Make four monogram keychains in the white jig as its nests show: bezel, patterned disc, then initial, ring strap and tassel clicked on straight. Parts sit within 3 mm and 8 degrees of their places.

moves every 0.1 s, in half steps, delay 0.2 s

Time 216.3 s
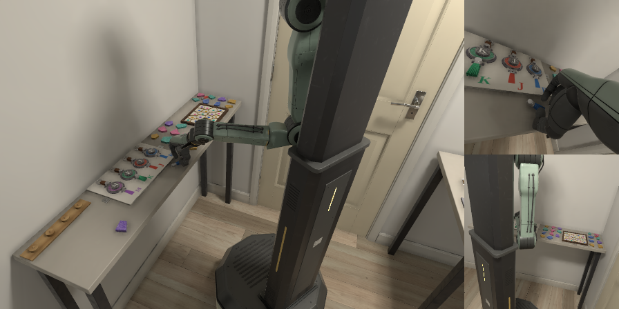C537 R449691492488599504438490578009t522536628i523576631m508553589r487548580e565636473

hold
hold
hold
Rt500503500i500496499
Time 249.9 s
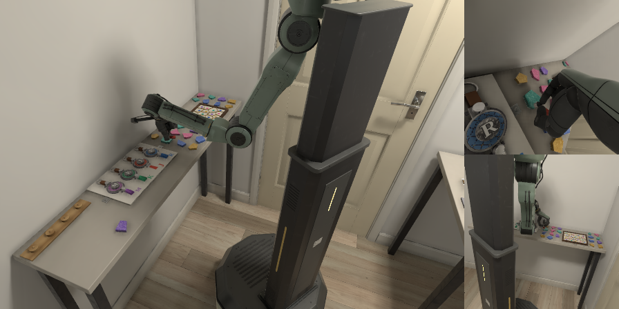C537 R433684529517598503494498600000t521542629i525566632m508554576r487551568e512644480

R500500500e505460498
Re504460498
Re504464498
Re502468499
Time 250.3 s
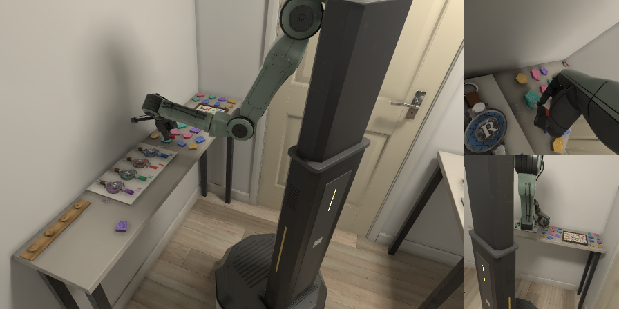C537 R433684529517598503494498600000t521542629i525566632m508554576r487551568e513635480

R500498500e502474499
Re502478499
Re502482499
hold
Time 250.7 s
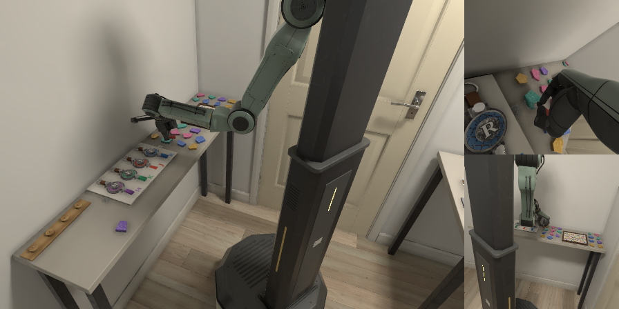C537 R433684529517598503494498600000t521542629i525566632m508554576r487551568e513628480

Re500490500
hold
hold
hold
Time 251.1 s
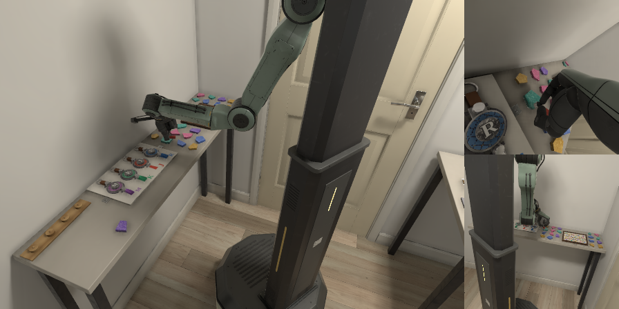C537 R433684529517598503494498600000t521542629i525566632m508554576r487551568e514625480

hold
R497498488500502500500
R492498473500508500500
R487498451500514500500
R482500429500520500500
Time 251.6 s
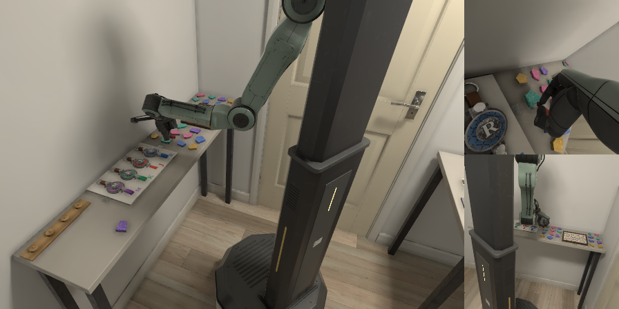C537 R433684528517599503495498600000t521542629i525566632m508554576r487551568e513624480

R477500412500526500500
R474498402499530498500
R473498398499532498500
R471500399499530498500
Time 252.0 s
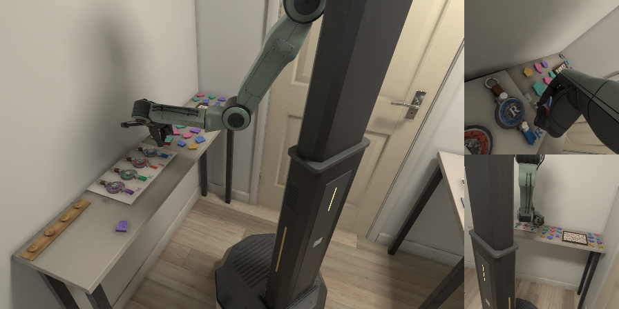C537 R429684513517599501509498600000t521542629i525566632m508554576r487551568e506622476

R476506410497526499500
R480512426498522501500
R489520455498514501500
R495522483497506499500
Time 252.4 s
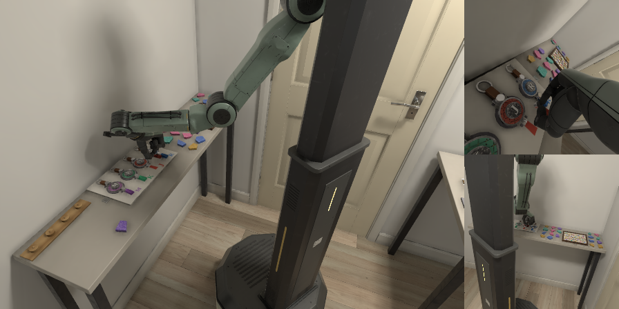C537 R423685491517598497531497595000t521542629i524566632m508554576r487551568e493614468

R499516498
hold
hold
Rt503508496
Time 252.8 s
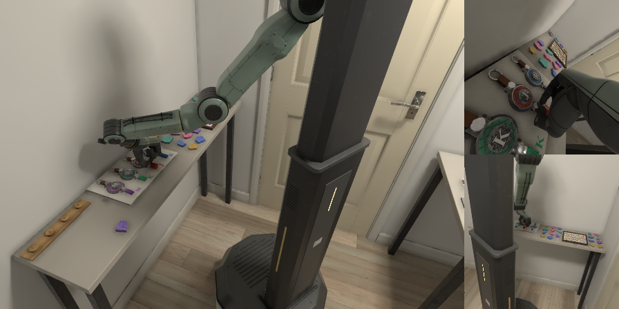C537 R422689485517598496537497593000t521542629i524566632m508554576r487551568e487610466

hold
hold
R500500500504500498500
R500500500510502498500
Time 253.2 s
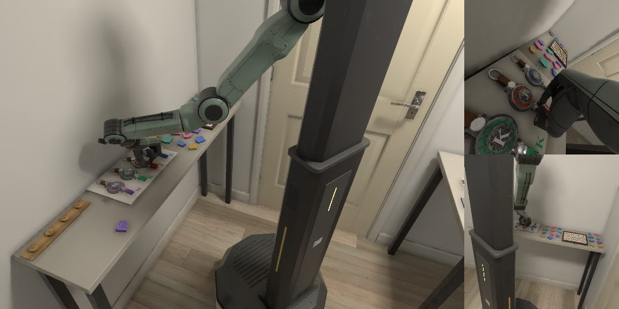C537 R422689485517598495537498593000t522542629i525566632m508554576r487551568e487610466

R500504500508502499500
R499508498505500498500t501506497i501494497
R500508500t500502499i500498499
R500504500500500500500t500499500i500501500
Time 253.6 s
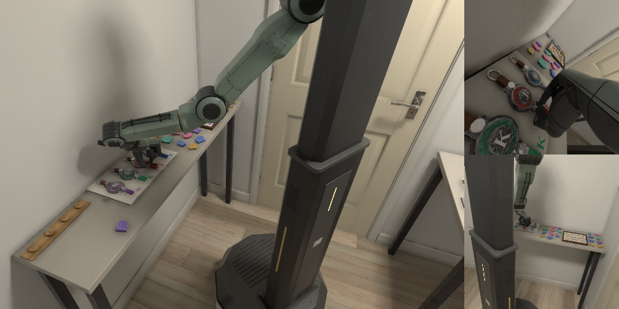C537 R422689485518598500538493592000t523542629i525566632m508554576r487551568e485608465

hold
Rt500498500i500501500
Rt500498500i500502500
Rt500496500i499503500
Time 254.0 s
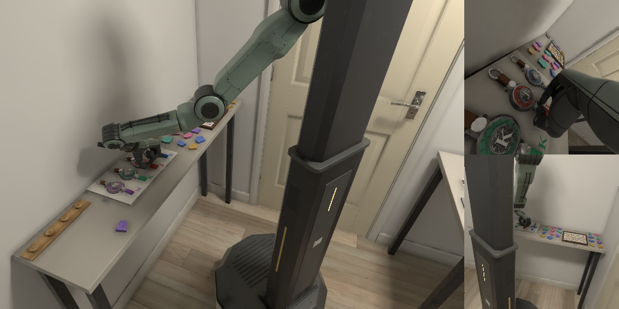C537 R422690485519598501538492592000t523541629i524567632m508554576r487551568e484607465

Rt500494500i499508499m500499505r500498504
Ri499508499m500500507r500497507
Rt500498500m500500507r500497508
Rt500501500m500500507r500499507
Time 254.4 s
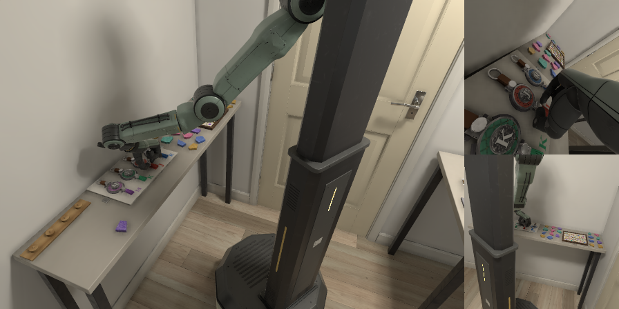C537 R422690485519598501538492592006t523537629i524571632m508554577r487551569e484607465

Rm500499506r500500505
Rm500499505
hold
hold
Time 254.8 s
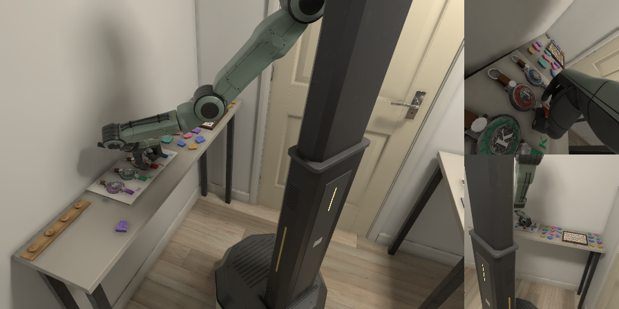C537 R422690485519598501538492592010t523535629i523577631m508553586r487548577e484607465

R498488501
R499476503500498500500
R498470510501486502500
R497468519503472503500
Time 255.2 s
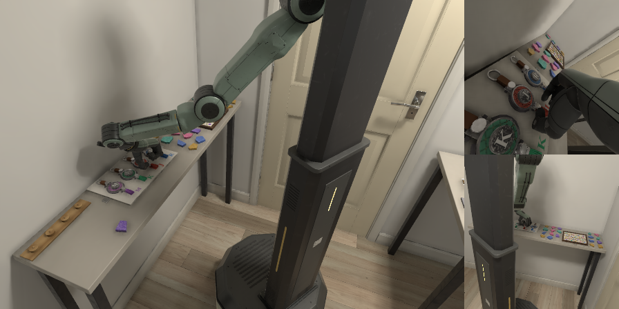C537 R422689485519598501538492592009t523536629i523577631m508552589r487548579e484607465

R493474525503460503500
R493486529504452505500
R493494534504448505500
R493496534504448505500
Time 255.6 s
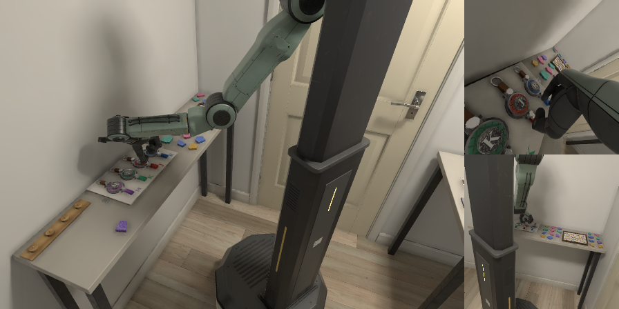C537 R420682490516599506515491598009t523536629i523577631m508552589r487548579e493614466

R493496534503450507500
R493496534503450507500
R493498534503450507500
R493498534501450508500
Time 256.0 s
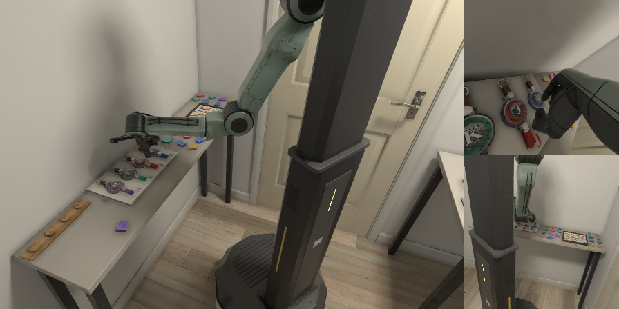C537 R418681498509599513478489597009t523536629i523577631m508552589r487548579e508623469

R494498536499448507500
R494498536499448507500
R493498534500450509500
R493496534500450509500
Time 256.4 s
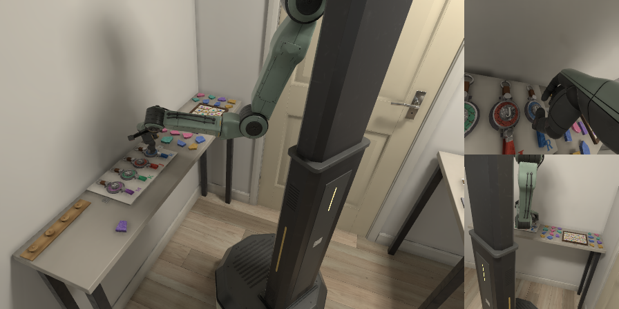C537 R416681505499599514443488581009t523536629i523577631m508552589r487548579e522628473

R493496534499452507500
R492498532496456506500
R494500531496460506500
R495498528498462505500
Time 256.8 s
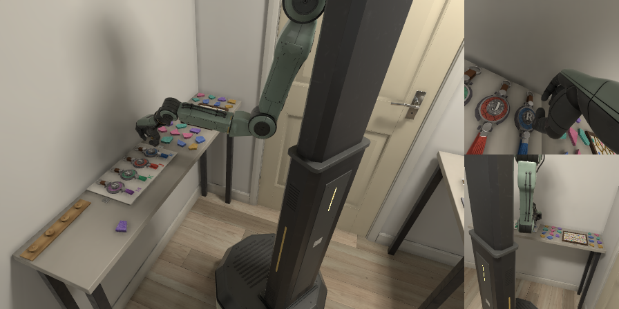C537 R415680511491599512420485559009t523536629i523577631m508552589r487548579e531630476

R496498521498470505500
R496498515497480503500
R497498508498490501500
hold
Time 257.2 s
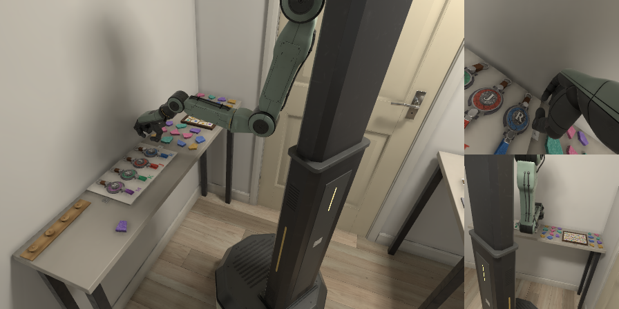C537 R413680517484599506407483534009t523536629i523577631m508552589r487548579e533630479

hold
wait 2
Rt501501500i500501501
Rt521511503i499515507m499500510r500500504
Rt546531497i500550509m497521545r499502527
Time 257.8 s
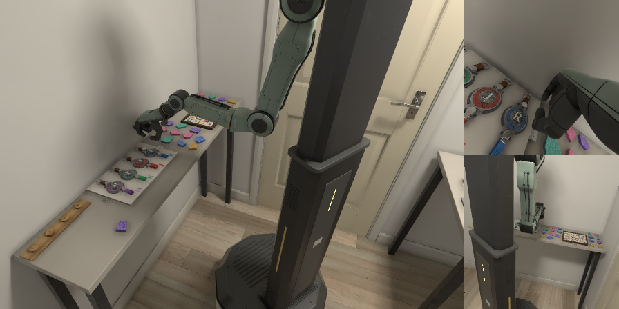C537 R413679518484599505407483531009t523536629i523577631m508552589r487548579e532630479

Rt554551483i503579493m496578559r495541560
Rt535563467i510572479m498617527r492603547
R500500500t501560461i507544477m501606484r492620504
Rt487538473i507530482m502556471
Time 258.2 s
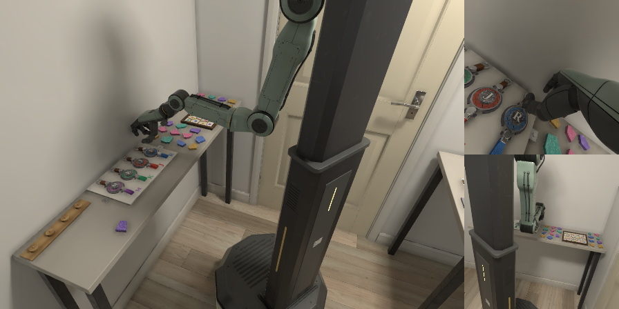C537 R413680518484599505406483531018t568564627i522625642m505576639r485553613e532630479

Rt489517488i504516490m501530484r500520488
Rt497498502i500495504m500506497r499512492
Rt496479513i496462518m499459503r500478507
Rt484461516i497428517m501416473r505425493
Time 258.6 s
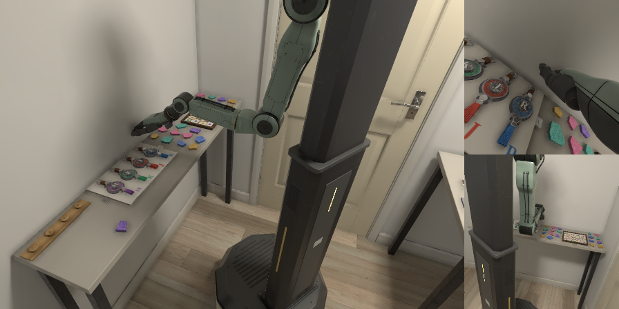C537 R419682516487599504407486533009t572622589i526651633m506650647r479650636e535630478

Rt469449508i498422508m502419448r507411455
Rt463451494i501446498m502452442r506434435
R504496498501498502500t474468493i501480497
Rt487485494i500497499
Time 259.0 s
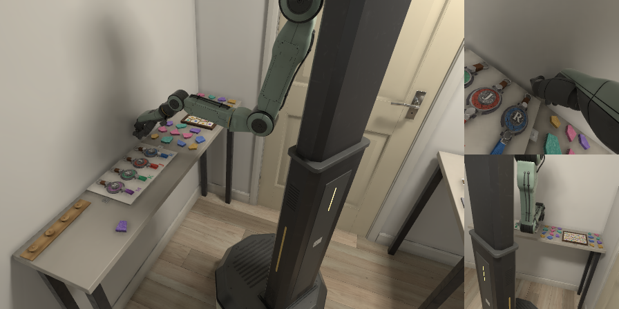C537 R412680518484599505407484532000t555586605i522583654m506565624r484570629e532630479

Rt495498497i500498499
R497504497t498498498i500495499m500500499
R494508485i501495499
R491512475t499499499i501495499
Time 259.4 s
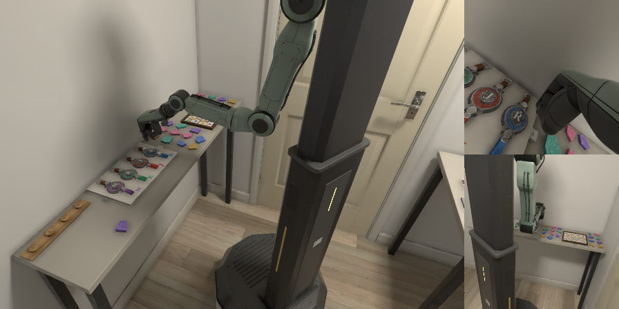C537 R413679518483598505407483531000t529554597i523562650m508552590r487548580e532630479

R491520474i500499500
R491526480
R494522487
R498516496
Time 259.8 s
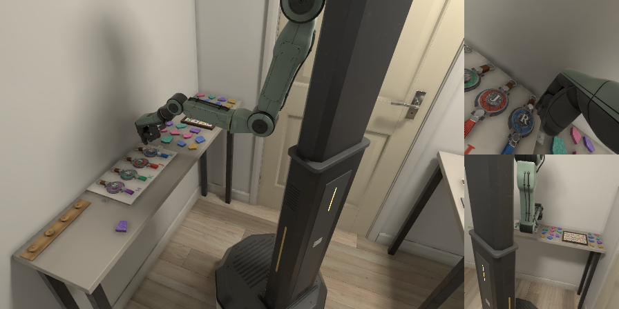C537 R411682514484599505407483531000t528553596i523557649m508552590r487548580e532630479

R503516501
R506524499
R506532499
R506538499
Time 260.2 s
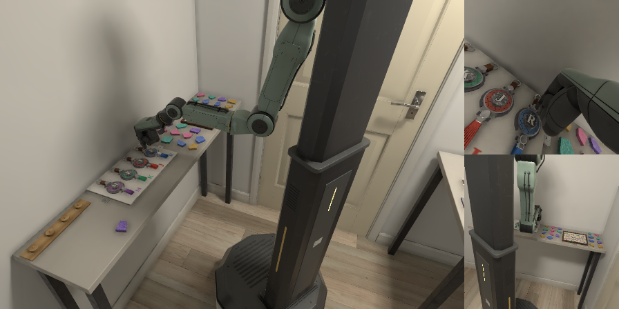C537 R410685512483598505407482531000t528553596i523557649m508552590r487548580e531629478

R505540498
R507542497
R507544497i500503501
hold
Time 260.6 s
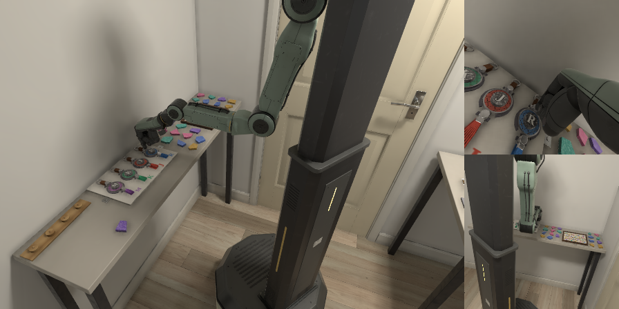C537 R410685512481598506407480531000t527553596i523556648m508552590r487548580e531629478

Ri499504501
hold
hold
Ri499505502
Ri499506502
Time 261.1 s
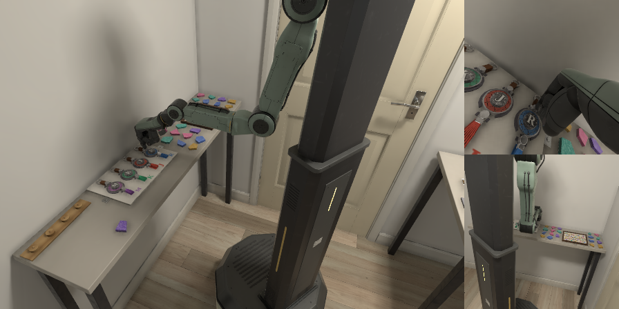C537 R410685512480598506407479531000t527553596i523556648m508552590r487548580e532630478

R507536497i499505502
R505526498i499504501
R504516498
R502504499
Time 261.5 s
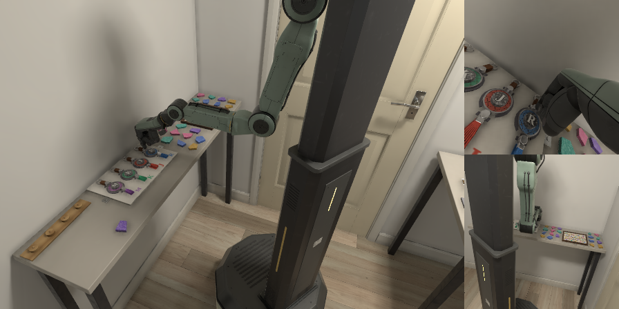C537 R410685512481598506407480531000t528553596i523557649m508552590r487548580e532630478

R497490488500498496500i499505502
R490478472i499506502
R478476444500494500500i500497499
R468490418500490500500
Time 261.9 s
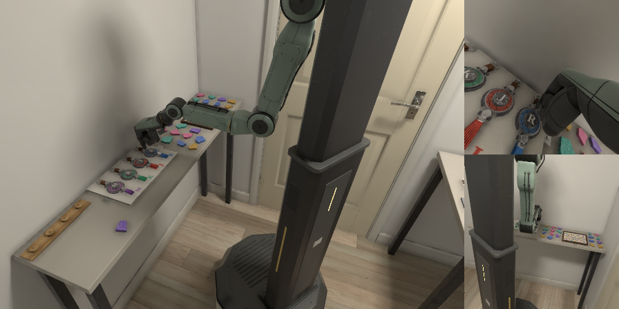C537 R410685511483598505406483531000t527553596i523561650m508552590r487548580e532630478

R469506424500492500500
R478516451500496500500
R490518476i500499500
R497516493i500499500
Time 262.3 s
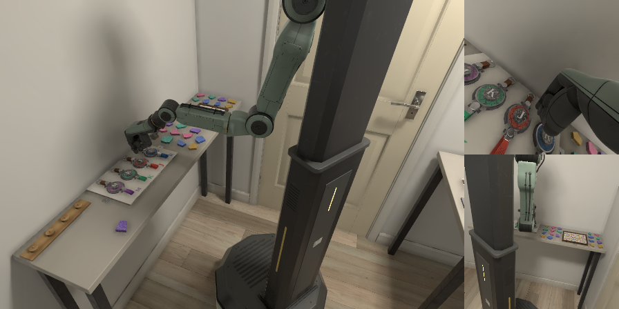C537 R404682497483598505405483526000t527553596i523558649m508552590r487548580e529629476

R502516499
R504520500
R504528500i500501500
R506534499
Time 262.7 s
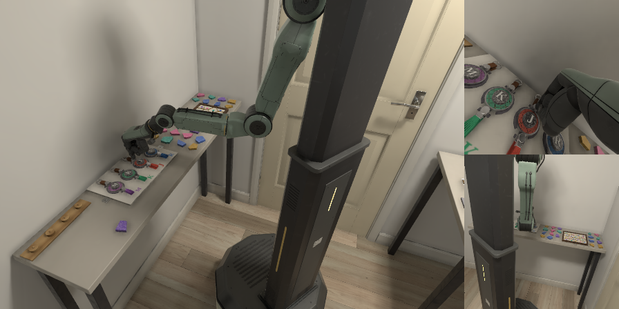C537 R403685494483598505405482525000t527553596i523557649m508552590r487548580e527629476

R506538499
R506540499i500503501
R506540499
hold
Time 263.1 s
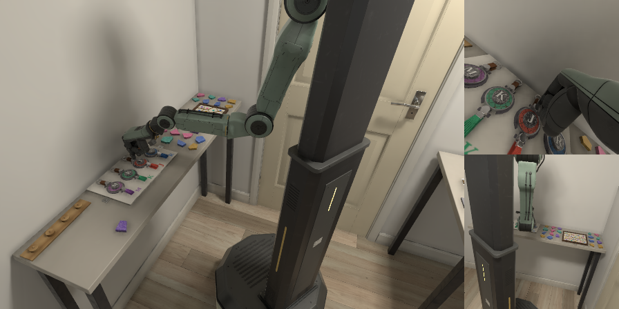C537 R403685494481598505405480525000t527552597i523556648m508552590r487548580e528629476

Ri499504501
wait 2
Ri499505502
hold
R505534498
R505524498
R502512499
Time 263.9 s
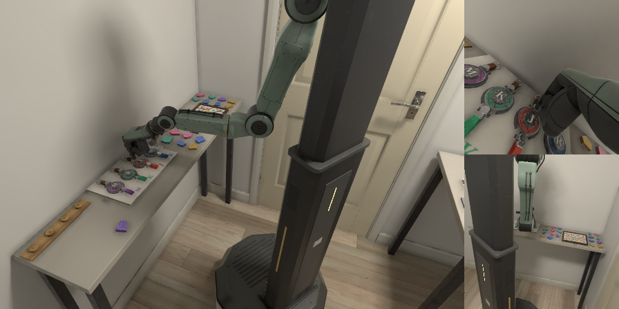C537 R403685494480598504405480525000t527552597i523556648m508552590r487548580e528629476

R500500500i499504501
R494488487501498497500
R489476470499496498500i499503501
R478478446500494500500i500501500
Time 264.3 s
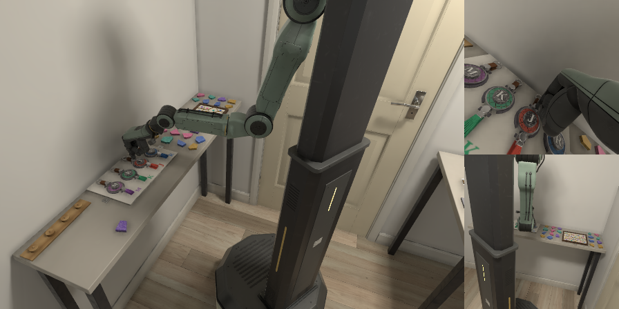C537 R403685493483598504405482525000t527553596i523558649m508552590r487548580e528629476

R468492422500494500500i500499500
R470506426500494500500
R480516450
R491520475500498500500i500499500
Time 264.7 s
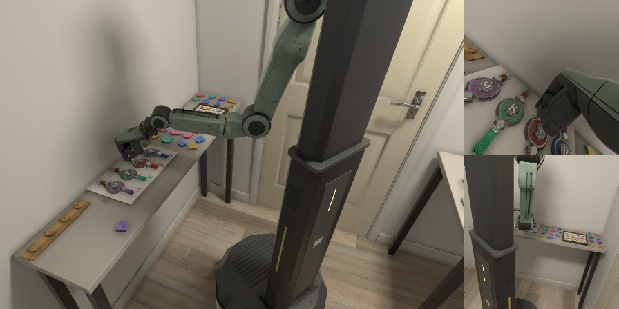C537 R398682482483598504404482522000t527553596i523559649m508552590r487548580e524628474

R499516494
R503514501
R503520501
R504528500
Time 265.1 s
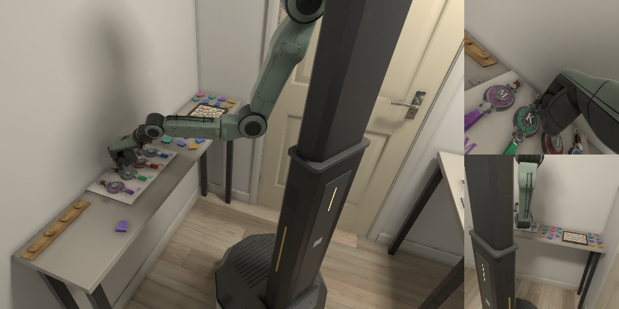C537 R395685475483598504404482520000t527553596i523558649m508552590r487548580e521627472

R506534499
R507538501
R507542501
R507542501
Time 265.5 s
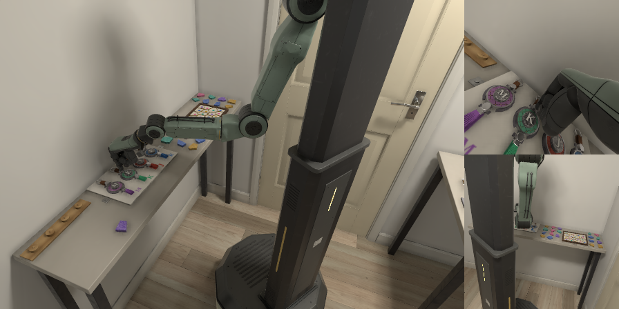C537 R395685475481598504404480520000t527553596i523557649m508552590r487548580e521627472

hold
Ri500502501
hold
hold
R508532499i499503501
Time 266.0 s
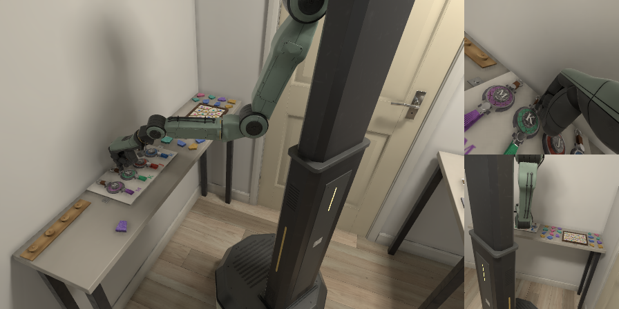C537 R395685475480598503404479520000t527553596i523556649m508552590r487548580e521627472

R506522499
R504510500
R501498497
R494486485
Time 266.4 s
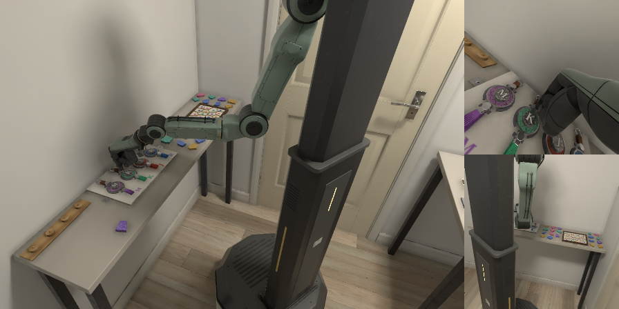C537 R395685475481598503404480520000t527553596i523558649m508552590r487548580e522627472

R485476465
R476480436i500499500
R468494418i500498499
R471508430
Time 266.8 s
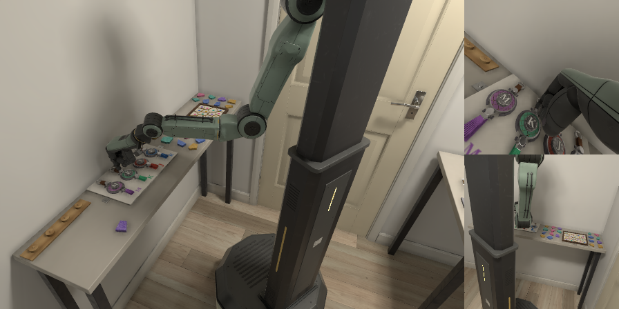C537 R394683471483598504404482520000t527553596i523559650m508552590r487548580e520627471

R481518456
R492518482i500499500
R501514497i500500501
R503516503
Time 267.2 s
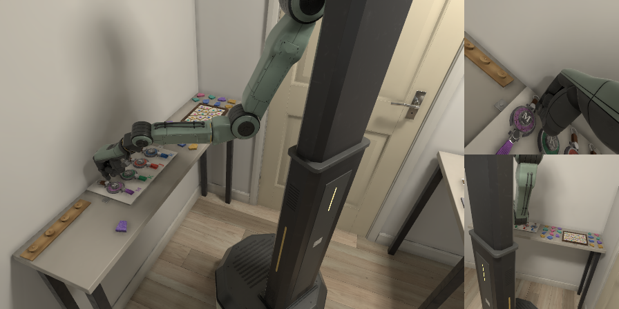C537 R388684457483598504404483520000t527553596i523557649m508552590r487548580e513624467

R503522501
R504530500
R507536501
R507540501i500502501
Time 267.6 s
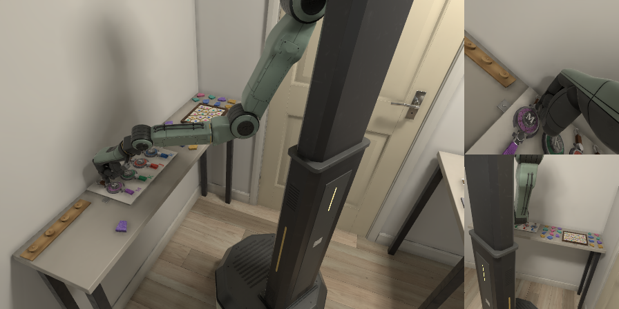C537 R388685456482598504404481520000t527553596i523556649m508552590r487548580e512624466

R507540501
R507542501
hold
Ri499503501
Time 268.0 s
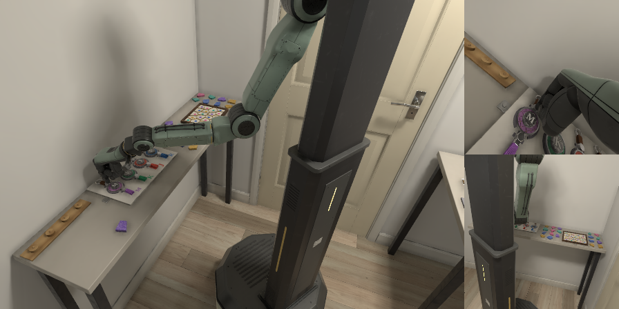C537 R388685456480598503404480520000t527553596i523556649m508552590r487548580e512624467

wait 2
Ri499504501
R507536501
R505526502i499504501
R503514501i499505502
R501502502
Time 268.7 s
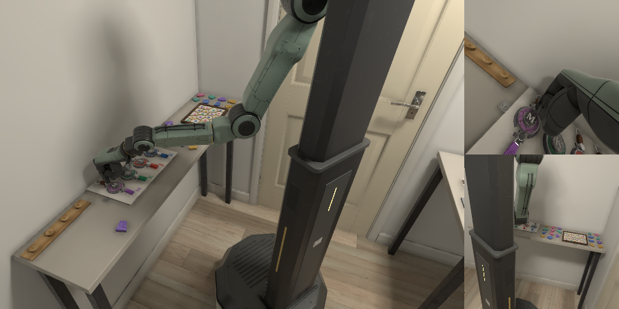C537 R388685456480598503404480520000t527553596i523557649m508552590r487548580e513624467

R510490498
R523480492i499502501
R547478482i500498499
R573488472i501496499
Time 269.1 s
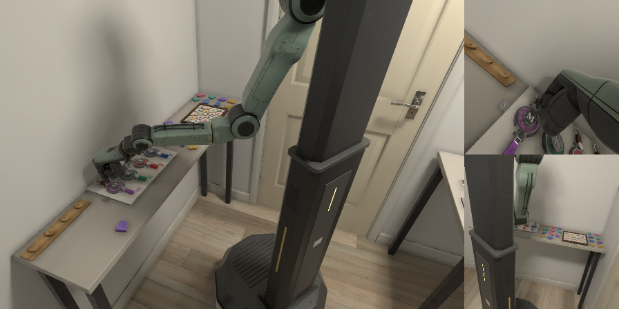C537 R389685456483598504404482520000t527553596i523561650m508552590r487548580e514625467

R575502471
R554516478
R528522490
R509518496
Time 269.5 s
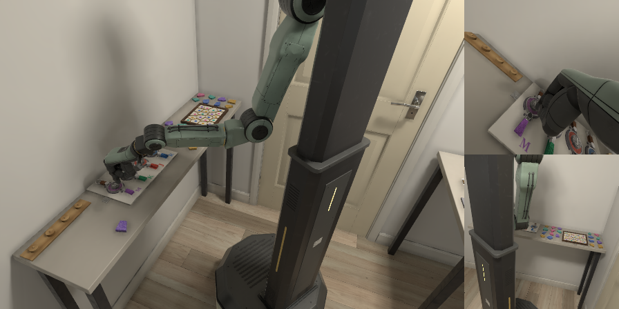C537 R402682451482598504404482520000t527553596i523558649m508552590r487548580e526628467

R502516499
R500518500
R504526500
R505534502
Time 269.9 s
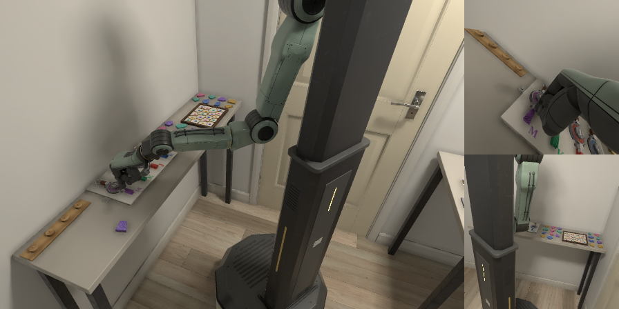C537 R405685449482598504404482520000t527553596i523557649m508552590r487548580e529629467

R505538502i499501500
R505542502
hold
Ri499503501
